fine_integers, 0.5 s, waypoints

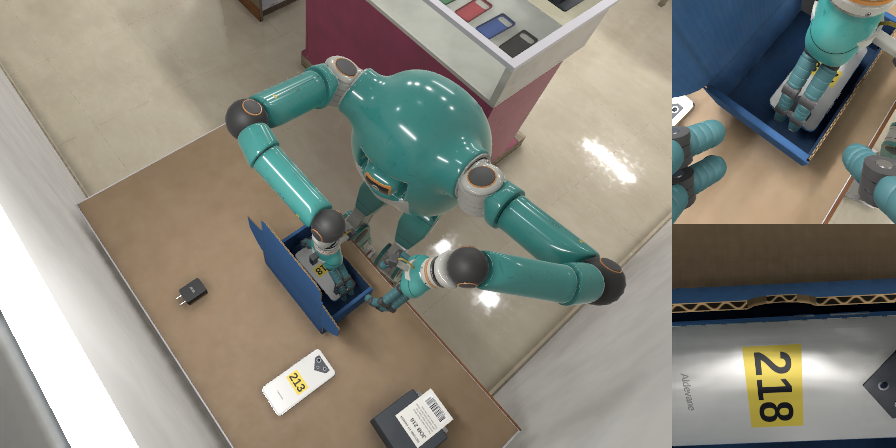R 437 65 35, 1 2 -100, 13 99 2, 126, tips 0 -88 137, 12 88 138, -12 87 138. L 427 210 195, 24 -51 -83, -91 -42 0, 68, tips 0 43 146, 12 -42 147, -12 -42 147. Base. Camera 786 335 1134, -37 -27 -89, -68 73 6
43658,6495,3465,2080,31294,333,12610,0,-8787,13731,1152,8751,13797,-1152,8745,13789,42671,20965,19540,23077,-14689,7146,6787,0,4318,14567,1151,-4179,14656,-1152,-4179,14656,0,0,0

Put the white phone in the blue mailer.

43621,6571,1170,2037,31375,374,12610,0,-7104,14569,1152,7500,14365,-1152,7493,14355,42602,20935,19588,23071,-14685,7153,6820,0,4411,14602,1152,-4151,14693,-1151,-4152,14692,-6,-2,0
